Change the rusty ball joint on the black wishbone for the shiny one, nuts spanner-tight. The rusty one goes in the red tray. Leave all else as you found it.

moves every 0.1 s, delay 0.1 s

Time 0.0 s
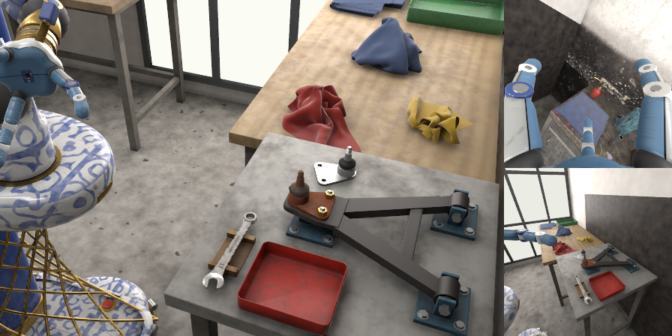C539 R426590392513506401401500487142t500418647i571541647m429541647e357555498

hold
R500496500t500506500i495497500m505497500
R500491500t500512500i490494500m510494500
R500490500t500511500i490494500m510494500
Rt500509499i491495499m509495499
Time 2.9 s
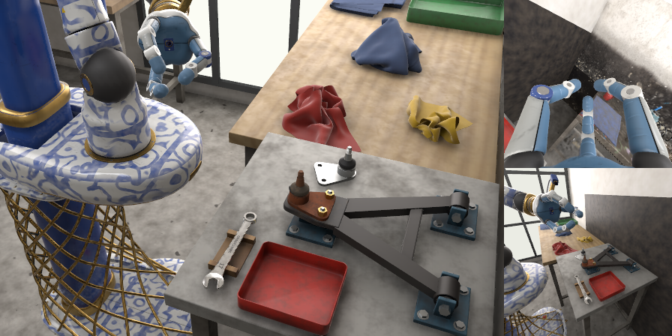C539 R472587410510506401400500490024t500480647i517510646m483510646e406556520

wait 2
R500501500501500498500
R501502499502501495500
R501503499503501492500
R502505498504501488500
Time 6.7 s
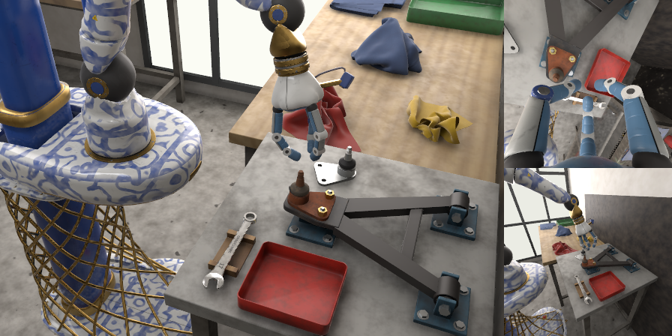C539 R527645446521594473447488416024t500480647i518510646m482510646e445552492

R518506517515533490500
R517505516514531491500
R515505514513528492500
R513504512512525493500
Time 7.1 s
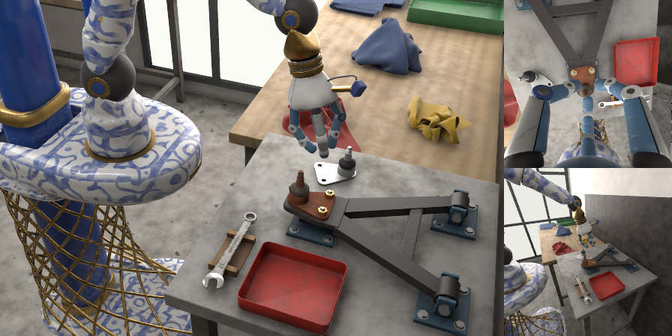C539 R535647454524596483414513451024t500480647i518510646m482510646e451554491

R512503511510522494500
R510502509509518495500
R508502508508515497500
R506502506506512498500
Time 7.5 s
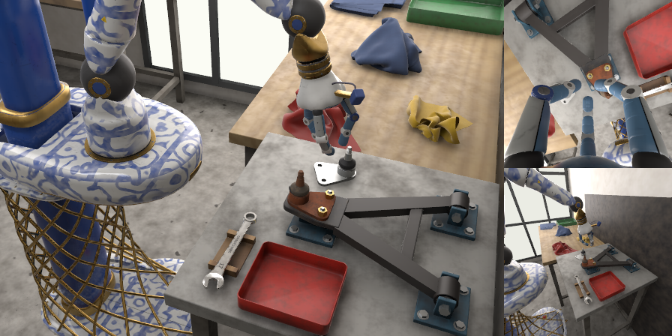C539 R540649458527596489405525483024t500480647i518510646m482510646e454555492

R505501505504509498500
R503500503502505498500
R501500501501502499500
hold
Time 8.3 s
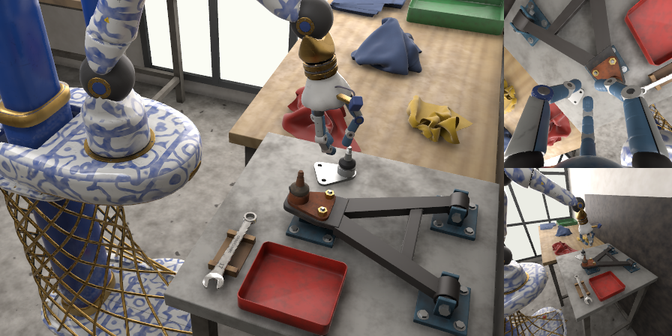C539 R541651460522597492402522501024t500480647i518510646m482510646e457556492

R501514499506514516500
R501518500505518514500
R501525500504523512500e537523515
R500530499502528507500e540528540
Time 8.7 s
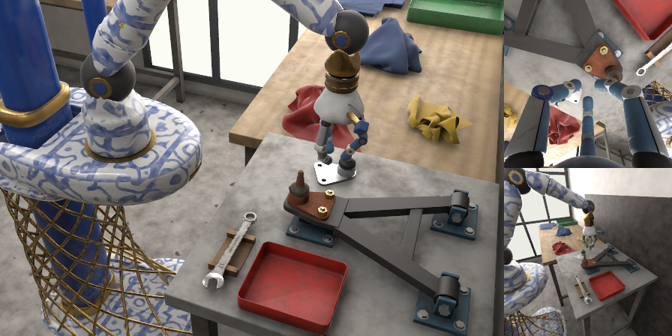C539 R542658460499600499404499527024t500480647i518510646m482510646e472563490

R500530500499530502500e538534556
R500519500497522499500e525528545
R501506499498509499500e510513521
hold
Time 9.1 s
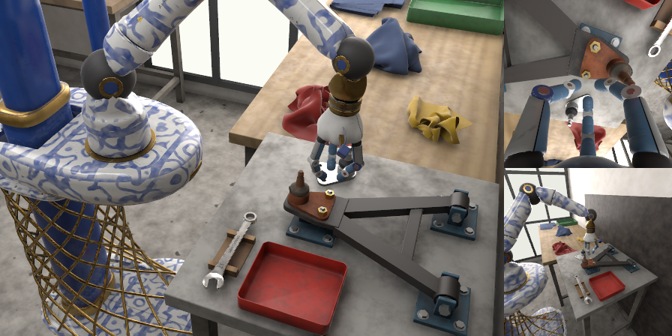C539 R542668460495600500419496558024t500480647i518510646m482510646e486576508

hold
R500508499501480500500
R500517498502462500500
R500522498502461500500
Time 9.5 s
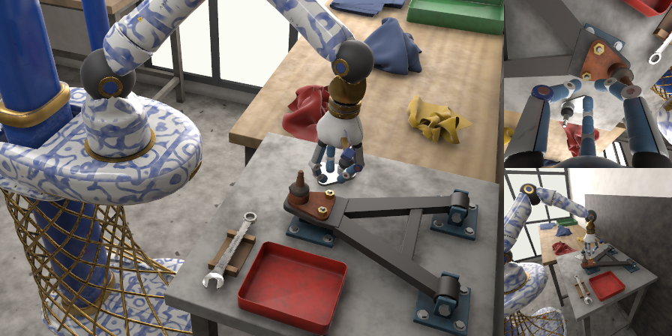C539 R542670460495600500409496542024t500480647i518510646m482510646e487576508

R500522499501470500500
R500519500500483500500
R499515500
R499508500500499499500
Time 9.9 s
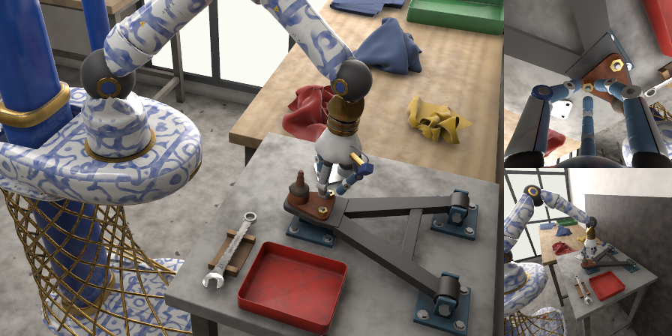C539 R542679459495600499400495506024t500480647i518510646m482510646e489578504

hold
hold
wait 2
Rt500506499i496498500m504498500
Rt500506499
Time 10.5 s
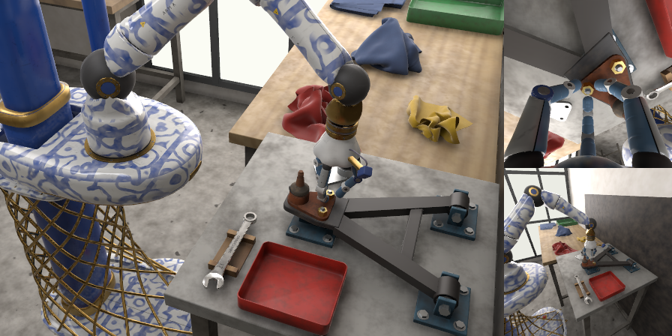C539 R542680459496600499400496506024t500480647i518510646m482510646e489578504

Rt500505500
Rt500499500i496498500m504498500
Ri496498500m504498500
Ri501500500m504498500
Rt500504499i497498498m503498498
Rt500509497i490495495m509495495
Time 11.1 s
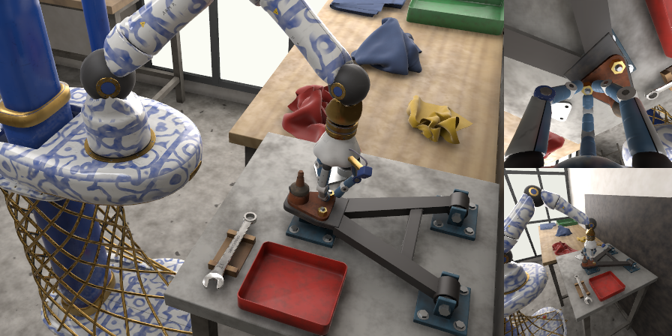C539 R542680459496600499400496506016t500482646i514508647m488507647e489578504

Rt500510496i487493493m511494493
hold
R500500500501488500500i489494494
R500500500502467501500
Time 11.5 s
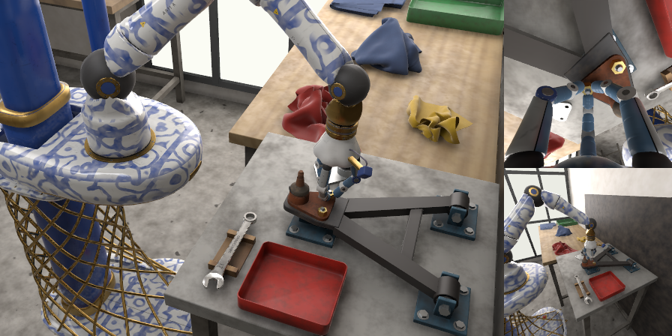C539 R542681459496600499400496504012t500485646i513507646m489507646e489578504

R500499500502452500500t500509496i489493494m511494494
R500499500503447500500t500510496i488491493m513494493
R500499500503447500500t500511494i487490491m515493491
R500499500503447500500i486490491m516493491
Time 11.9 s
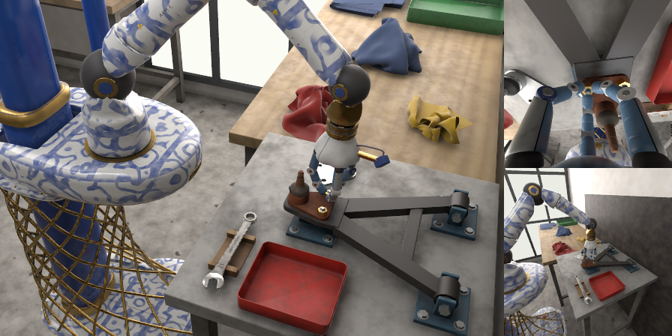C539 R542681459495600500421496439012t500486646i512508646m488506646e488576499

R500499500503446500500t500511494
R500499500503446500500
R500499501503447500500
R500499501503447500500
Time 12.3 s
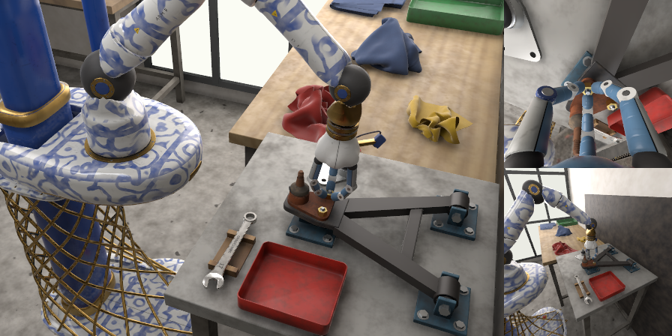C539 R542681459495600500488499401012t500486646i511508646m488506646e485574493

R500499501503446500500
R500499501503446500500
R500499501503447500500
R500499501503447500500i487489492m517494491
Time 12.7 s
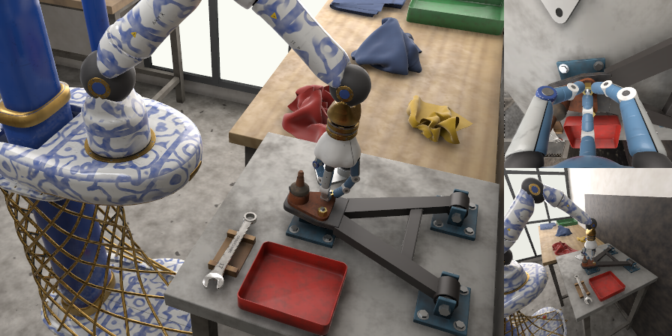C539 R542680459495600500562503422012t500486646i511508646m488506646e483573487

R499499501503446500500
R499499501503446500500
R500499501503447500500
R500499501503447500500
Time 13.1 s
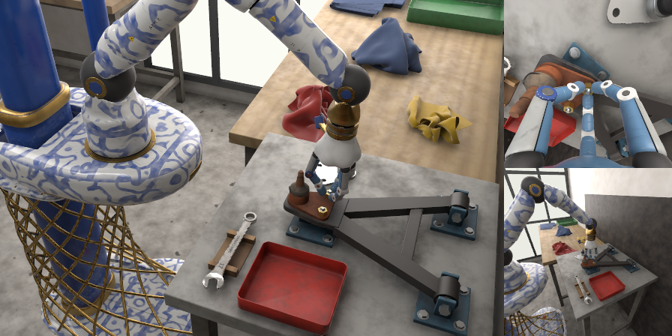C539 R542680459496600500599504490012t500486646i511508646m488507646e481572481

R499499501502446500500
R499499501502446500500
R499499501503447500500
R499499501503447501500
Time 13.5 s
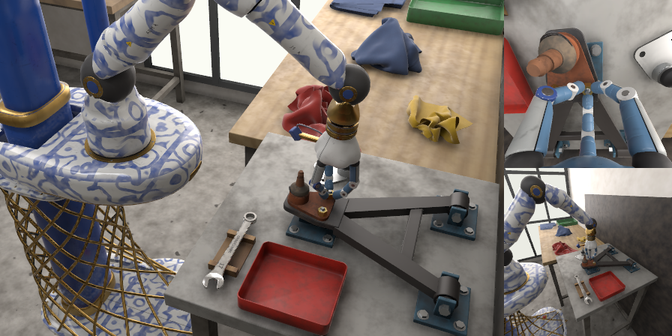C539 R542680459496600499577504564012t500485646i511507646m488506646e479572475

R499499501502447500500
R499499501502446500500
R499499500503446500500
R500499500503446500500
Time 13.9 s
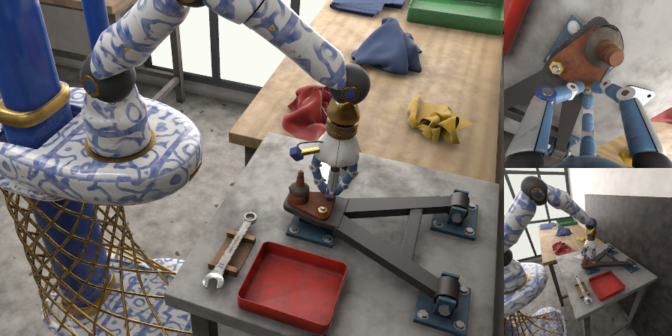C539 R542680459496600499508501600012t500485646i512507646m488506646e477573469

R499499500502447500500
R499499501502447500500e497503490
R500499501503446500500
R500498500503446500500t499512494i486489491m516495492
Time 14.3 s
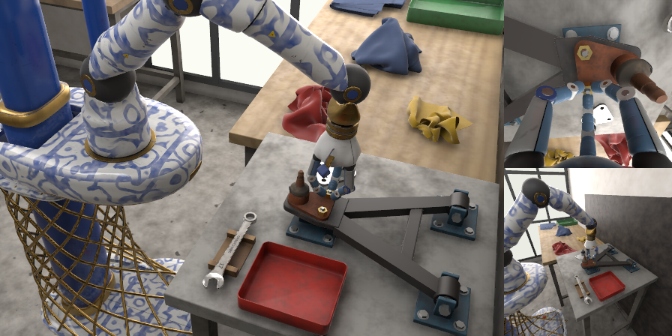C539 R542680459495600500435497576012t500485646i512507646m489506646e476575463

R500498500503447499500
R500499500503447499500
R500499500502458499500e495510481
R500499500501479500500
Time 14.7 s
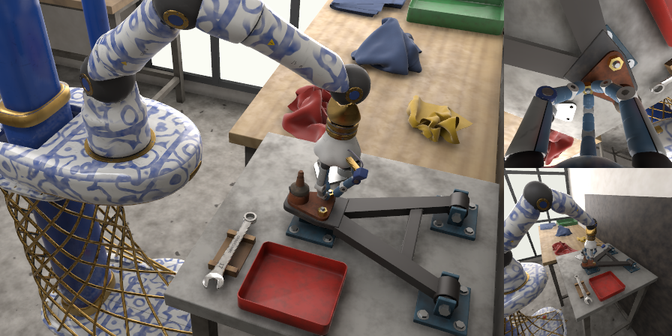C539 R542680459495600500400495508012t500486646i513507646m490507646e474578457

hold
Rt499510495i487491492m512495493
Rt499508496i489492493m511496494
Rt500504498i494496497m506498497
Rt500501500i500499500m501500500
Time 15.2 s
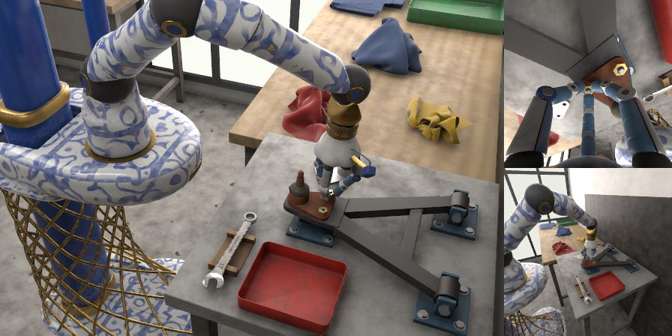C539 R542680459495600500400495498013t500485646i514507647m489508647e473580453

Rt500499500i501500500m499500500
Rt500498500i501500500m499501500
Rt500498499i501501499m498501499
Rt500497499i502501499
Rt500498500i503501500m497501500
Ri502501500m498501500
R500499500499512500500t500499501i502501500m497501500e499501497
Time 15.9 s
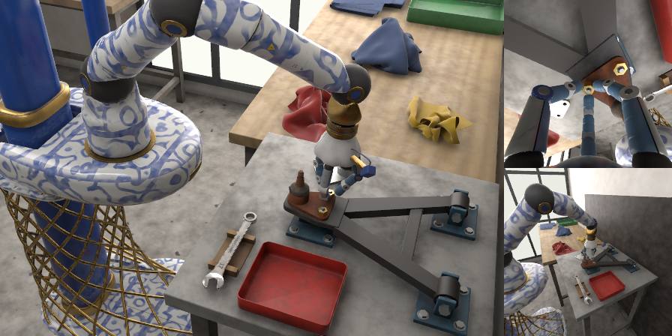C539 R542680459495600500400495498019t500482645i516509646m486509646e473580454

R500499500498534500500i501501500m497501500
R500500500498550500500t500499500e502495508
R500500501498555500500t500499500
R500500500498555501500
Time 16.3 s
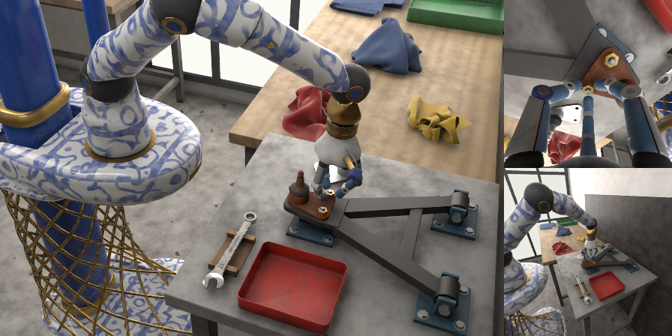C539 R542680459495600500408496540024t500481646i518510647m483510646e474579455

R500500500497555501500
R500500500497555501500
R500500500497556500500i500501500
R500499500497556500500
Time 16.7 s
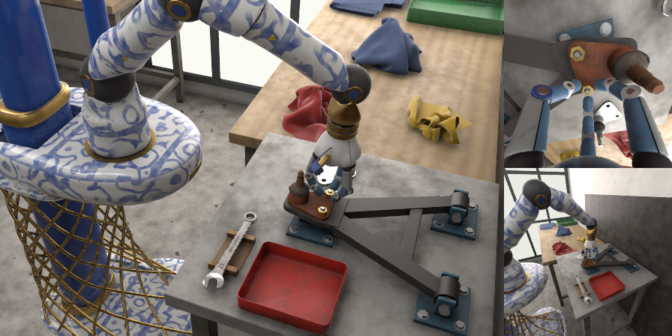C539 R542680459495600500466498594024t500480646i518510646m483510646e476576461

R500499500498555500500
R500500500498555500500
R500500500497555501500
R500500500497555501500
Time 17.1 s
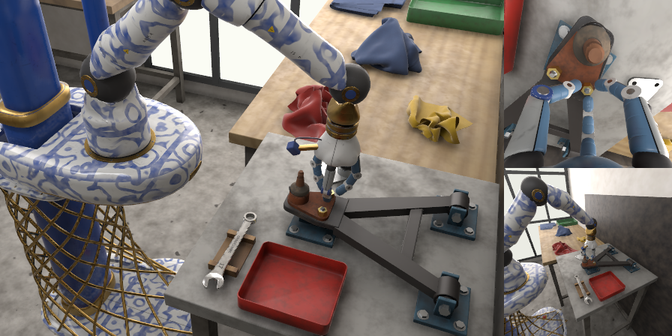C539 R542680459496600500546502589024t500480646i518510646m483510646e477574468

R500500500497555500500
R499500500498555500500
R500499500498555500500
R500500500497556500500
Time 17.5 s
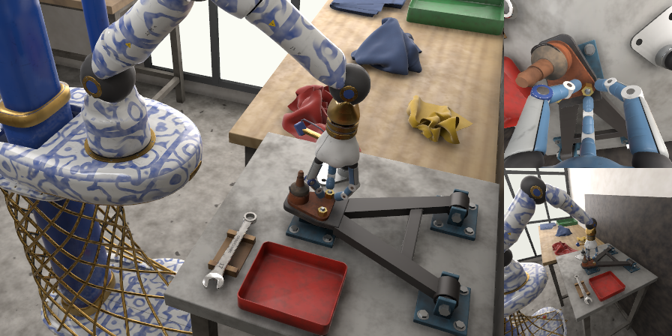C539 R542680459495600500596504527024t500480646i518510646m483510646e479572474

R499500500497556500500
R500500500497555500500
R500500500498555500500
R500500500498555500500
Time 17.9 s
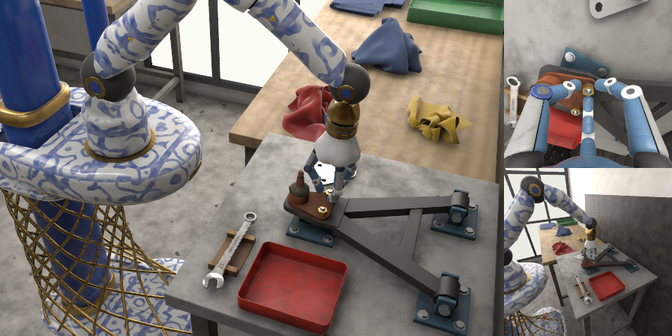C539 R542680459495600500585504447024t500480646i518510646m483510646e481572480

R499499500497555500500
R500500500497555500500
R500500500497555500500
R500500500497555500500
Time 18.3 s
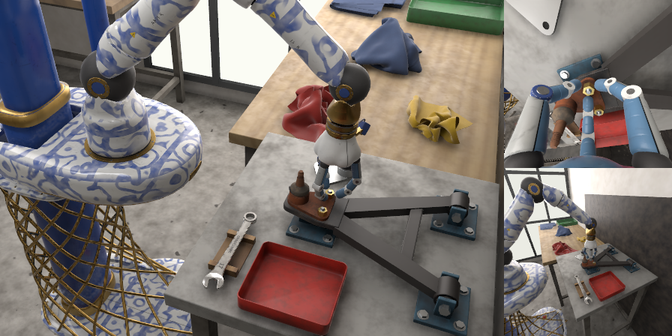C539 R542680459495600500520501402024t500480646i518510646m483510646e483573486

R500500500497555500500
R500500500497556500500
R499500500498556500500
R499500500498555500500
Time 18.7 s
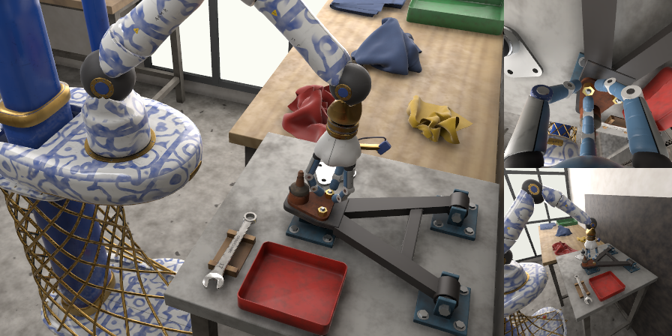C539 R542680459495600500442497419024t500480646i518510646m483510646e485574493

R500500500497555500500
R501500500497555500500
R500500500497555500500
R500500500497555500500
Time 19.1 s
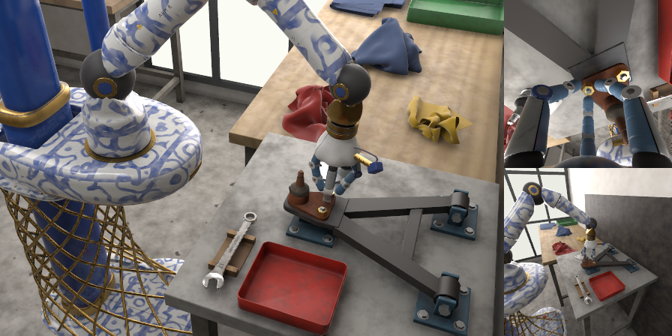C539 R542680459495600500401495488024t500480646i518510646m483510646e488576499

R499500500497555500500e509513524
R499500500498543500500e511517527
R501499500499521500500
hold
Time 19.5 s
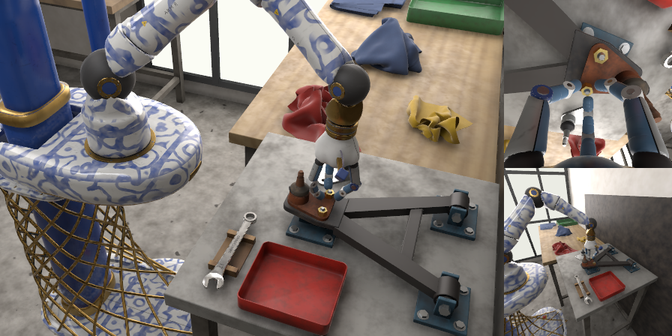C539 R542680459496600500419496559024t500480646i518510646m483510646e491581508

hold
hold
Rt500504500i496498500m503498500
R499500500
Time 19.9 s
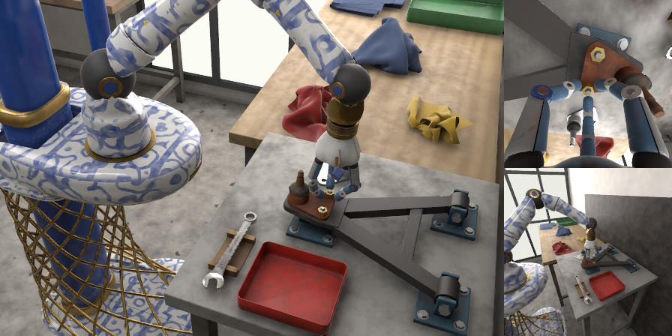C539 R542680459495600500422496563024t500480646i518510646m483510646e492582509

Rt500504500i496497500m503498500
Rt500504500i496497500m503498500
Rt500499500i496497500m503498500
Rt500499500i495497500m504498500
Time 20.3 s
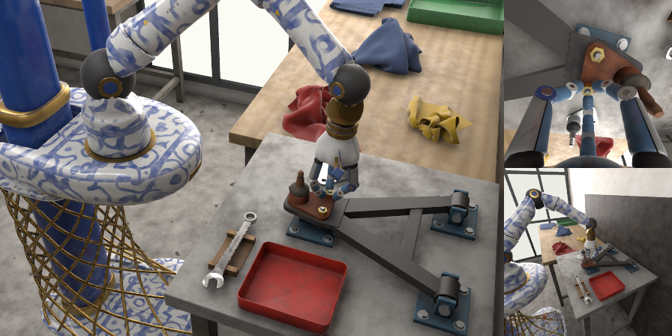C539 R542680459495600500422496562016t500484647i513507647m486508647e491582509

Rt500504498i496498497m504498498
Rt500509496i490494493m509495494
Rt500514494i484491489m515491490
Rm515491491
R500499500500488500500
